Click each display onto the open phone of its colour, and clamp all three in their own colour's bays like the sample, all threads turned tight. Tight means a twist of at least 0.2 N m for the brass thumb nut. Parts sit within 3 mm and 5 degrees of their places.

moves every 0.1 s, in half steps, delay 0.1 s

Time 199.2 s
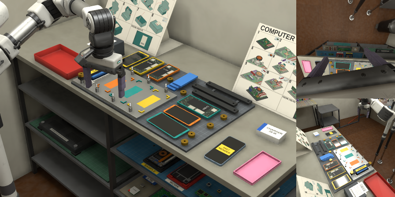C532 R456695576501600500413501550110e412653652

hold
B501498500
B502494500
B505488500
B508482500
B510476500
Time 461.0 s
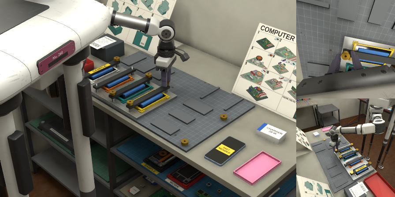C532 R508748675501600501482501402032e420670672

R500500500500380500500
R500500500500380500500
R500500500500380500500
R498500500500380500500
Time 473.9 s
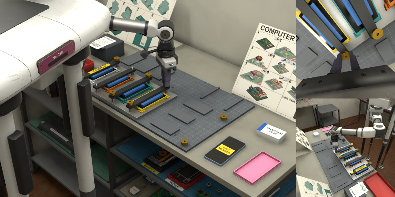C532 R508749675501600501480499598023e418680673

hold
R500500500500492502500
R498500501500452500500
R498500501500410500500e498498500
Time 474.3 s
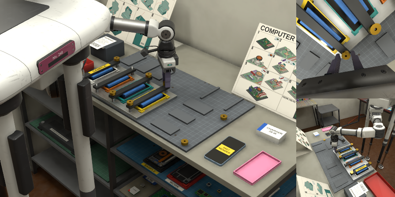C532 R508749675501600501479500598033e418680673

R498500500500386500500
R500500500500380500500
R502500500500380500500
R502500500500380500500
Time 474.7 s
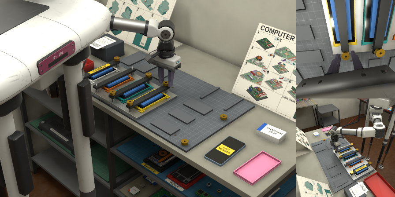C532 R508749675501600501411500545033e418678673

R500500500500380500500
R500500500500378500500
R500500500498378500500
R500500500499380498500e498498500
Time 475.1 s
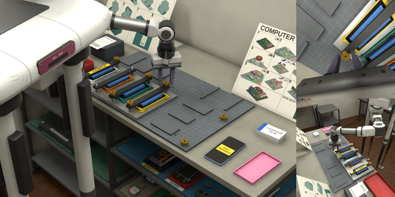C532 R508749675500600501404501474033e419676673

R500500500500380498500
R500500500500380500500
R500500500500380500500
R500500500500380500500
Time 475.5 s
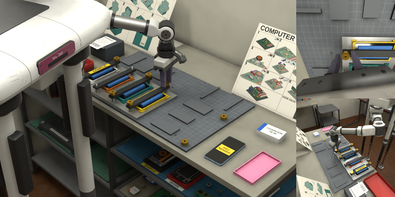C532 R508749675501600501464501407033e419674673

R500500500500380500500
R500500500498380500500
R500500500499380498500
R500500500500380500500
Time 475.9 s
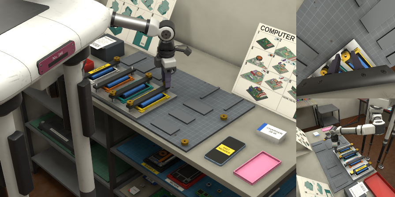C532 R508749675501600501545500411033e420671672

R500500500500380500500
R500500498500380500500
R498500500500380500500
R500500500500380500500
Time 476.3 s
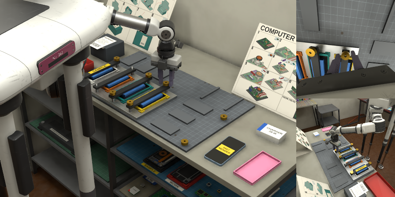C532 R508749674501600501593500464033e420668672

R500500500500380500500
R500500500500380500500e503486497
R500500500500380500500
R500500502500378500500
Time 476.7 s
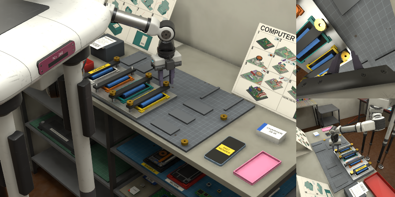C532 R508749674501600501584499554033e422664670

R500498500500378500500
R500500500500388498500
R500500500500426500500
R500500500
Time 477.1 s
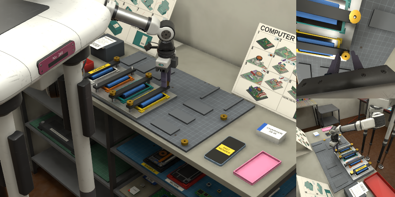C532 R508749675501600501530498595033e423660669

hold
R500500500500500500480
R500500500
hold
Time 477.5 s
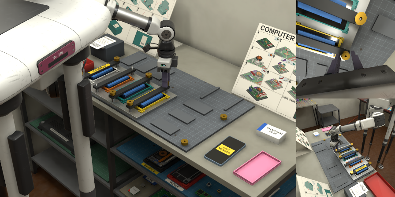C532 R508749675500600501524499597032e423659669

hold
hold
hold
R500500500500548500500
R500500500500594500500
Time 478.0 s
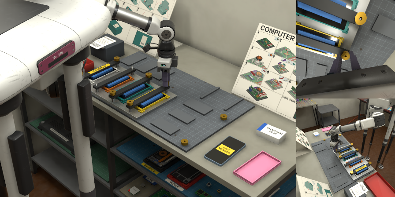C532 R508749675500600501526499597024e423659669

R500500500500618500500
R500500500500620500500
R500500500500620500500
R500500500500620500500
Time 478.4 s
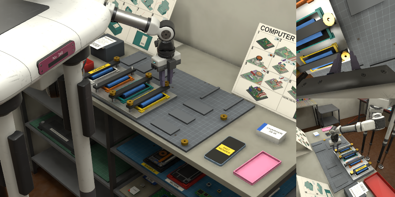C532 R508749675501600501592499538024e421665671

R500500500500620500500
R500500500500620500500
R500500500502620500500
R500500500502622500500
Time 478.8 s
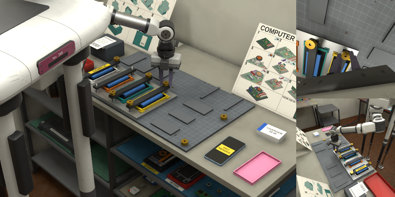C532 R508749675501600501595499467024e420668671

R500500500500622500500
R500500500500620502500
R500500500500620500500
R500500500502620500500
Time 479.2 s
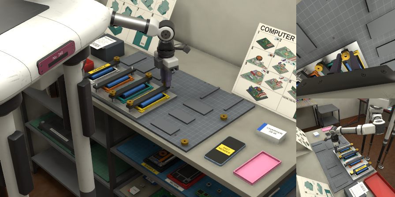C532 R508749675501600501539500408024e420671672

R500500500502620500500
R500500498500620500500
R500500498500622500500
R500500498500622500500
